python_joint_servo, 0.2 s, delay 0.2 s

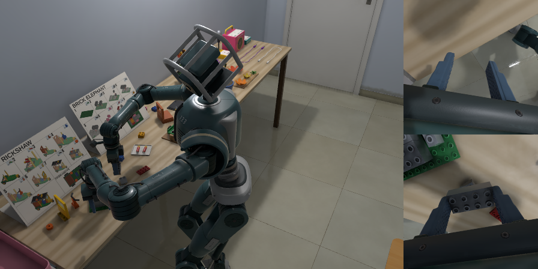R joints 74 28 -87 96 -104 87 -120, 452 -84 90, -1 0 -100, 15 -99 0, 63. L joints 93 46 -104 104 89 -79 -16, 448 203 130, -1 2 -100, -96 -27 0, 50. Torso joints 401. Base. Camera 36 1194 1194, 1 -81 -59, -100 0 -2
right.servo_j([1.293, 0.480, -1.522, 1.668, -1.817, 1.515, -2.103])
right.gripper.move(0.063)
left.servo_j([1.621, 0.802, -1.822, 1.822, 1.549, -1.375, -0.283])
left.gripper.move(0.050)
torso.move(0.401)
base.move(0.000, 0.000, 0.000)

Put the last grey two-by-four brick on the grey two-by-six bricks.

right.servo_j([1.331, 0.189, -1.519, 1.217, -1.794, 1.492, -2.356])
right.gripper.move(0.053)
